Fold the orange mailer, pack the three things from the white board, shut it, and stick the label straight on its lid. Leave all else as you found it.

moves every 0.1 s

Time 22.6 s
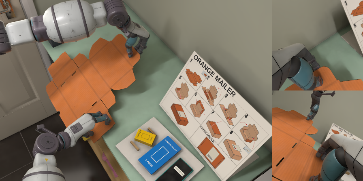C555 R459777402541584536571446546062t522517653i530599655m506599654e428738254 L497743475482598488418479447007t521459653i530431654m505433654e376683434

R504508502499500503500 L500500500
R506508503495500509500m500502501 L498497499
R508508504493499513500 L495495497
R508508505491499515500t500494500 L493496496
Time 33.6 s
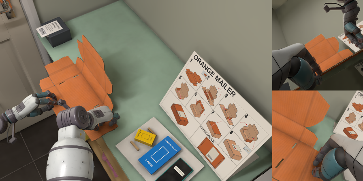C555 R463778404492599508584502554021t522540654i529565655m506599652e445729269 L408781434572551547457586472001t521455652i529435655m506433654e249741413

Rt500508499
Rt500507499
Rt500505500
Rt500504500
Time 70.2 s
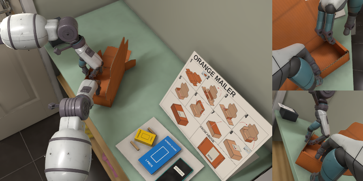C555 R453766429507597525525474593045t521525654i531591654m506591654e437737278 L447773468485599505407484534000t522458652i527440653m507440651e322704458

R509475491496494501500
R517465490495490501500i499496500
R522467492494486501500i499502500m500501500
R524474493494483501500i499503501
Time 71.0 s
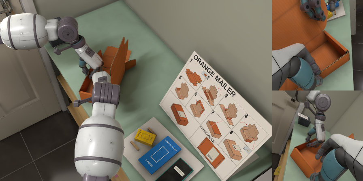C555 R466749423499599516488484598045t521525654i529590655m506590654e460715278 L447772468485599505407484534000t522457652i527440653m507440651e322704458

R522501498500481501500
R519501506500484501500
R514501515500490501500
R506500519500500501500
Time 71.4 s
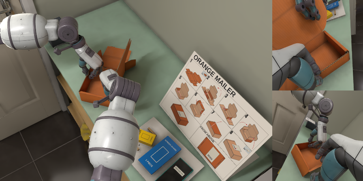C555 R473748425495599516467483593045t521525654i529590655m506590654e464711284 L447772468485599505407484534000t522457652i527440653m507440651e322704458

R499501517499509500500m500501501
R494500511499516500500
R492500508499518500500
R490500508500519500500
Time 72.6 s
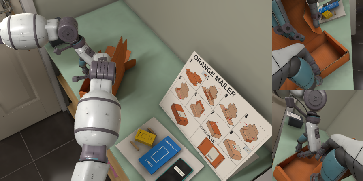C555 R466748447500599515493485599046t522524653i529590655m506591654e459717301 L447772467485599505407484534000t522457652i527439653m507440651e322704458

R520504512501481501500
R521505507500483501500t500506500
R521506504500486500500t499504500
R521507502500490500500
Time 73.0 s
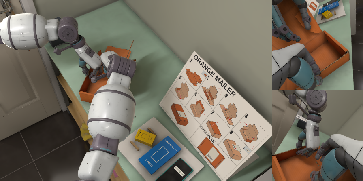C555 R473749449496599515474484595041t524530653i529590655m506591654e462712308 L447772468485599505407484534000t522457652i527439653m507440651e322704458

R520508500500492500500t498500500
R514505500t497499500
R507503500500498500500t496497501
Rt495496501
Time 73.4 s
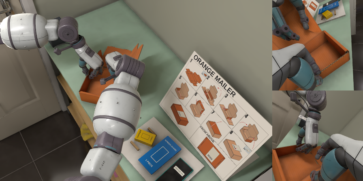C555 R477750449495599515467484593040t524530653i529590655m506591654e462710310 L447772468485599505407484534000t522457652i527439653m507440651e322704458

Rt495495501
R503503501t495495500
Rt495494500
Rt494494500
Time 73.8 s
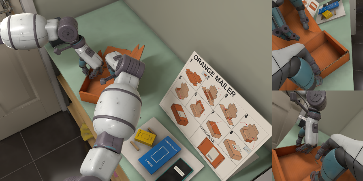C555 R477750449495599515467484593042t523529653i529590655m506591654e462710310 L447772468485599505407484534000t522457652i527439653m507440651e322704458

Rt495497500i500498500
R495501497500504500500t498503500i500495500m500497501
R482499492500510500500t499503500i500495500m500496501
R471497488500515500500m500495500
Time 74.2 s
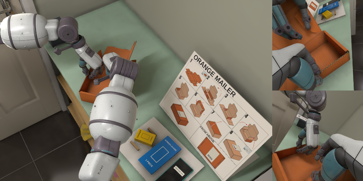C555 R474750447496599515473484595036t521531653i529586655m506589655e462712306 L447773468485599504407484534000t522457652i527440653m507440651e322704458

R466495488501516500500i500498500m500499500
R466496489501517501500t500504499i500496499m500499499
R465497491502517501500t499500500i501500500m500498500
R465498492502517500500t500499500
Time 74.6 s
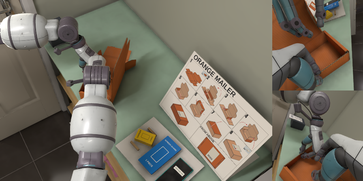C555 R459747442500598518500482598031t521533653i530583655m506586654e458718296 L447772468485599504407484534000t522457652i527439653m507440651e322704458

R464498492502516500500t500498500
R463499489502515500500t500499500 L498511498500495501500
R464501483502514500500 L499506496500488501500
R464503477501513500500 L503503491500482501500
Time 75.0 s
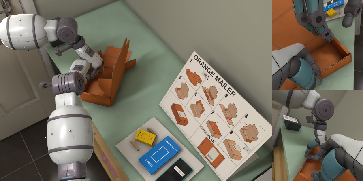C555 R444747436504598521520478596033t521531653i530584655m506585655e450728290 L447772467484599503404484524000t521457652i527440653m507439652e321704458

R464503472501512500500 L509503485500480501500
R483503471500509501500 L513504481501480500500
R513504472499506504500 L515504480501480500500
R539505476497504506500 L515504482501480500500e507506492
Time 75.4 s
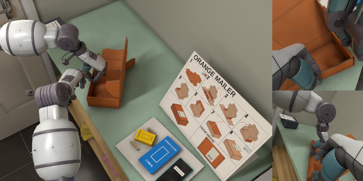C555 R442747425504598521532479592033t521531653i530585655m506585655e443733281 L452772460483599499401483497000t521457652i527440653m507437652e322707456

R546507479497503507500 L515504483500480501500
R545507482498503507500 L514504483500480501500
R544507482498504507500 L514504483500479500500
R544505483498504507500 L514504482500479500500i501517492m500506496
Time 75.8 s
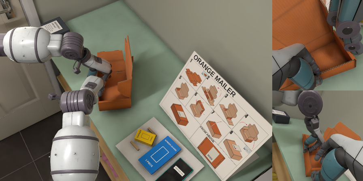C555 R459749418496598518538485591033t521531653i530585655m506585655e449726272 L458772454484599494406483470000t520457652i527440653m507437652e327710452

R544505484498504507500 L514504482501480500500
R544505487498504507500 L514504483501480501500
R544505488498504507500e512485493 L515504483500480501500
R543505490499504507500e511486496 L514504483500480501500
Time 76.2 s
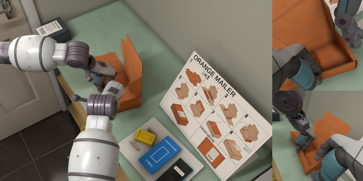C555 R477750413487598516544491589033t521531653i530585655m506585655e454720269 L464772448486598490418483446000t521457652i531441653m506436652e333713446

R543506491499504506500 L514504482501480500500
R541506492499504506500 L514504482501479500500
R541505493499505507500 L514504483500479501500e523505481
R540505495499505507500 L514505484500480501500t505473489m500509496
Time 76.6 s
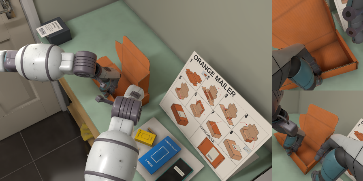C555 R493751409479596516550497586033t521531653i530585655m506585655e458716269 L470772441489598487436483425000t521457652i531441653m506435652e342716439

R540505497499505507500 L513506484501482501500
R529504498500503505500 L509506488501486501500
R515502499500502502500 L504506493
hold
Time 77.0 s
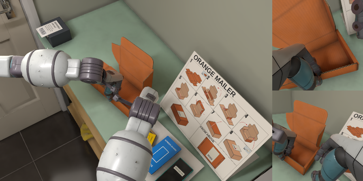C555 R502752409473595517553500585033t521531653i530585655m506585655e460715272 L473772438490599487447483417000t520457652i531442653m505435652e348716434

Lt507472490i498514493
hold
L500506498499499500500
hold
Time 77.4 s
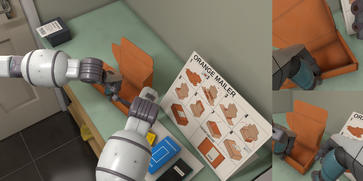C555 R502752409474595517554500584033t521531653i530585655m506585655e460715272 L473772438491599486447483417000t520457652i530442653m505435652e349716434

R500501500
R500502499
R500502498 Lt508472489m501510495
hold
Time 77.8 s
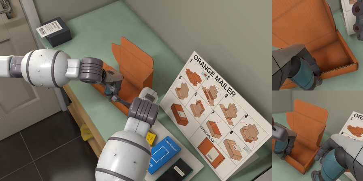C555 R502752408474595517554500584033t521531653i530585655m506585655e459715272 L473772438491599486447483417000t520457652i530442653m505435652e348716434

hold
hold
L501501500500500500500
hold
hold
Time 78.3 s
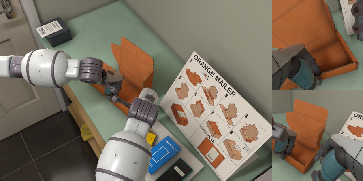C555 R502752408474595517554500584033t521531653i530585655m506585655e459715272 L473772438491599487447484417000t520457652i530441653m505436652e348717434

hold
hold
hold
Lt507478492i499512494m501508496
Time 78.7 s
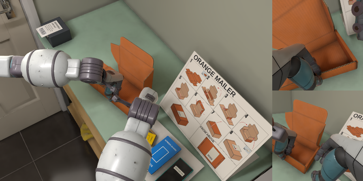C555 R502752408474595517554500584033t521531653i530585655m506585655e459715272 L473772438491599487447484417000t521457652i530441653m505436652e348716434

Lt503491498i499505498m501503499
Lt500501500i500500499m500499500
Li500499500
Lm499499500
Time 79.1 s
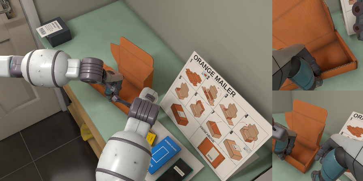C555 R502752408474595517554500584033t521531653i530585655m506585655e459715272 L473772438491599486447484417002t520459653i530439653m505435652e348716434

Lt500500499i500499500m500498500
Lt500502500i500498500m500497500
Lt500506500i500490500m500491501
Lt501510501i500483502m500488502
R500501500 Lt501508501i500483501m500488502
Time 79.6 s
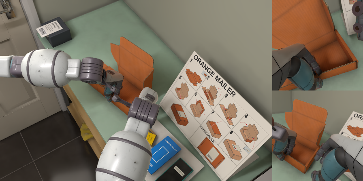C555 R502752408474595517554500584033t521531653i530585655m506585655e459715272 L473772438491599486447484417016t520465653i530430654m505426653e348716434

Lt501503500i500488500m500492501
Lt500499500i500495500
Lt500498500
Lt500498500
L500499500
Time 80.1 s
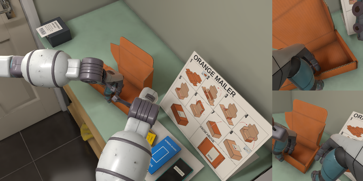C555 R502752408474595517554500584033t521531653i530585655m506585655e459715272 L473772438491599486447484417028t521467653i530419655m505418654e348716434

L499484500
L497468501
L490465506500504497500
R499501501 L481476512501510494500i500499500
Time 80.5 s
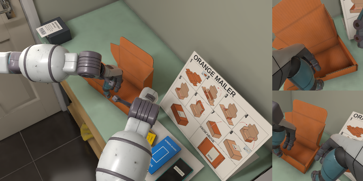C555 R502752408474595517554500584033t521531653i530585655m506585655e459715272 L472762439492599487446485417027t521466653i530419655m505418654e347715437

R490504509497502498500 L474487518502514491500e453503529
R479505519495505495500 L472489521502516489500e447502529
R473505526493506493500 L470491522502516489500e443501527
R472507526492506493500 L469493522502516489500e442500523
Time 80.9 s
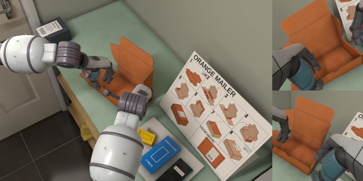C555 R496754414480597513558502581033t521531653i530585655m506585655e458717277 L462757446503600491428496430028t521466653i530418655m505418654e327716448

R473506526492506494500 L470492521502516489500e443498521
R473506526492507494500 L471492521502516489500e444495520
R473508525492507493500 L471493521502516489500e444492518
R473508525493506493500 L470494521502516489500e446489517
